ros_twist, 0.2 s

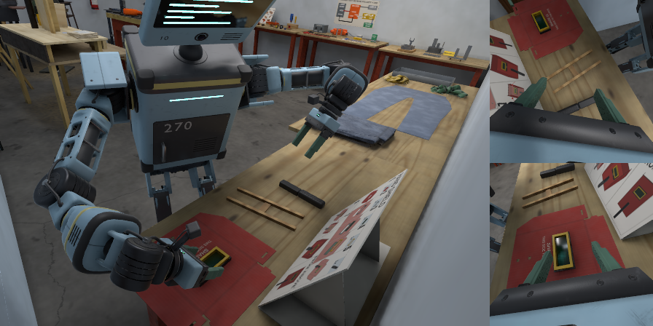R 557 -119 913, -31 70 -64, 92 40 0, 75. L 369 268 1047, -3 -55 -83, -97 23 -12, 90. Base. Camera 992 -276 1468, -75 41 -52, 44 89 7

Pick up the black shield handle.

right_twist: {linear: {x: 0.000, y: 0.000, z: 0.000}, angular: {x: 0.00, y: 0.00, z: 0.00}}
right_gripper: {position: 0.075}
left_twist: {linear: {x: -0.043, y: 0.020, z: -0.078}, angular: {x: 0.18, y: -0.04, z: -0.66}}
left_gripper: {position: 0.090}
cmd_vel: {linear: {x: 0.000, y: 0.000}, angular: {z: 0.00}}
